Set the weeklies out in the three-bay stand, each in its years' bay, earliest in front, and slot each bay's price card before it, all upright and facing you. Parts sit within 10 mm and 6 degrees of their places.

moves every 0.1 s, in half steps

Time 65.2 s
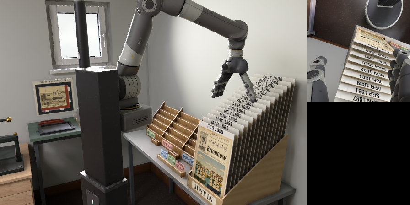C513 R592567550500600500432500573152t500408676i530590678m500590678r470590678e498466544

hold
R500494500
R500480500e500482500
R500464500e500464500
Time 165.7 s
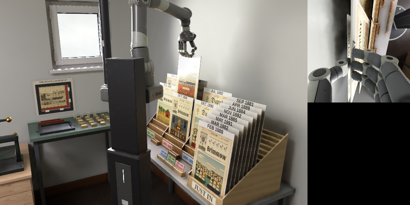C513 R561535731509599505411510455000t500474676i530494667m500494667r470494667e482447663

R489584477507500504500e464506531
R487594473507500504500e460512545
R488592474506500501500e462516553
R491582478506500501500e471516553
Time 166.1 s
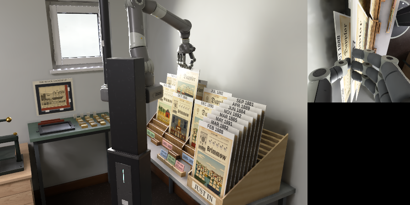C513 R558555726507599510411510455000t500474676i530494667m500494667r470494667e475450673

R493576479e481518551
R494564486504500502500e487518549
R495552493
R497536496
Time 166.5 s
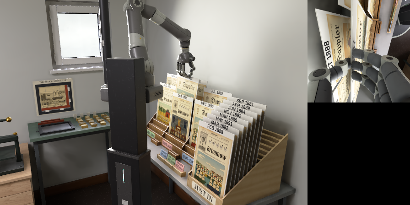C513 R557568724505599512411510456000t500474676i530494667m500494667r470494667e472453683

R499524493501500498500
R504512488502500496500
R505504485502502496500
R506506487502502496500
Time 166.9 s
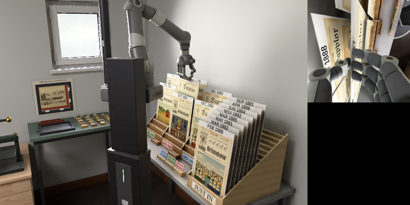C513 R558572721507599513411512456000t500474676i530494667m500494667r470494666e473453683

R504514493501500494500
R500522500501500494500
R499526506501500494500
R496528509498500495500
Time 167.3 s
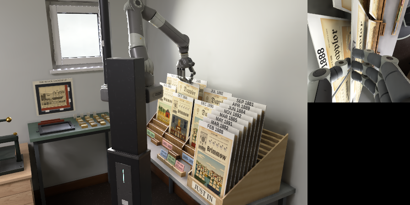C513 R558577721512598514411517457000t500474676i530494667m500494667r470493666e473454684

R495528511
R492530512497500496500
R491532513495500497500
R491532513
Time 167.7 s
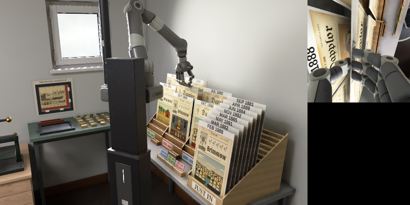C513 R556584724513599511412516456000t500473676i530494667m500494667r470493666e472457691

R493532514496500500500
R496532513496500500500
R496530513497500501500e507514526
R494526513497500501500e507512521
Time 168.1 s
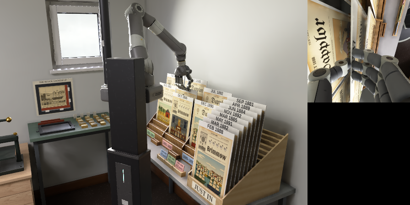C513 R555592727512599508411514456000t500473676i530494667m500493667r470493666e473461698

R496524509496500500500
R497516505
hold
R497502501
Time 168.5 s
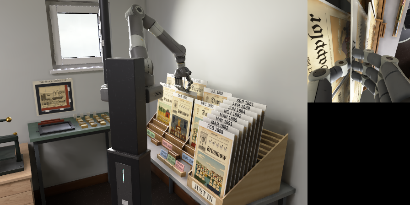C513 R555594728513599506412514456000t500473676i530493666m500493666r470493666e473463702

hold
Rt500514495i500504505m500504505r500505505
Rt500482499i500508506m500508506r500509506
Ri500510506m500510506r500512507
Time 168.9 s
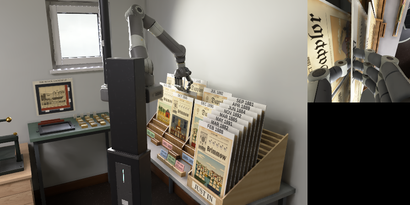C513 R554594728513599506412514456005t500470675i530498671m500498671r470499671e473463702

Ri500511506m500511506r500513507
Rt500489499i500504502m500504502r500505503
Rt500499501i500499500m500499500r500499500
Rt500503501i500497498m500497498r500495498
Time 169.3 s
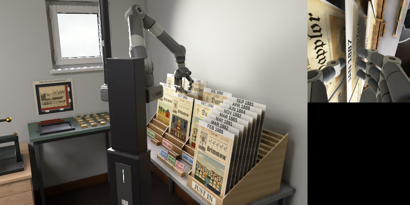C513 R554594728513599506412514455024t500456675i530503674m500503674r470505674e473463702

Rt500505501r500496498
hold
Rr500499499
hold
Rt500501500
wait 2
R502486501
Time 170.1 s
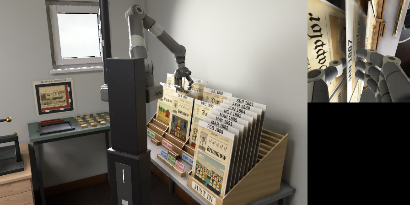C513 R554594728512599506412514455018t500461676i530502672m500502672r470502672e473463702

R504468500
R507452495
R511442487
R521434463499500502500
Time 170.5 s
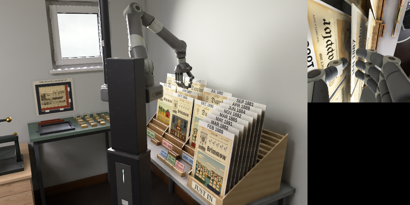C513 R556584727513599506412514455018t500461676i530502672m500502672r470502672e470460696

R533430434
R544434412499500502500e522466433
R547444401498500504500
R551456394
